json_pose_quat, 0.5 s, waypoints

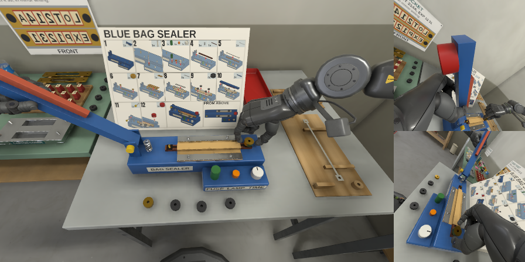R 418 -164 91, 0 0 -100, 27 96 0, 18, tips 14 24 124, 15 70 125, 6 44 74, -10 40 66, -22 39 59. L 432 269 243, -3 -99 -17, -100 3 0, 16, tips 15 -25 124, 15 -66 126, 6 -45 62, -10 -43 55, -22 -41 51. Base. Head -4 40. Camera 166 -5 446, 63 -5 -77, -7 -100 1
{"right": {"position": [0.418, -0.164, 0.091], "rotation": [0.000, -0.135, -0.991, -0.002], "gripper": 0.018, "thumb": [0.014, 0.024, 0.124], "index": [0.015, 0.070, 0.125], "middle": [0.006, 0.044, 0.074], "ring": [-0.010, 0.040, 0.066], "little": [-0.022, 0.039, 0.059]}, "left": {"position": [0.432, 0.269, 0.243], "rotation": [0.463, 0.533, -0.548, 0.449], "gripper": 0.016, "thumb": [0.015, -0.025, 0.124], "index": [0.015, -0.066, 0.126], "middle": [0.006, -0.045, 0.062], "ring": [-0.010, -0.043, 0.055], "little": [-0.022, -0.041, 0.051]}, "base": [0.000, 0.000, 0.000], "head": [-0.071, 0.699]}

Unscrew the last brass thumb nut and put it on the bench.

{"right": {"position": [0.418, -0.165, 0.091], "rotation": [0.000, -0.138, -0.990, -0.001], "gripper": 0.013, "thumb": [0.015, 0.027, 0.124], "index": [0.015, 0.066, 0.125], "ring": [-0.010, 0.040, 0.065], "little": [-0.021, 0.039, 0.059]}, "left": {"rotation": [0.463, 0.533, -0.548, 0.448], "gripper": 0.001, "thumb": [0.019, -0.040, 0.120], "index": [0.017, -0.051, 0.122], "little": [-0.021, -0.041, 0.051]}}
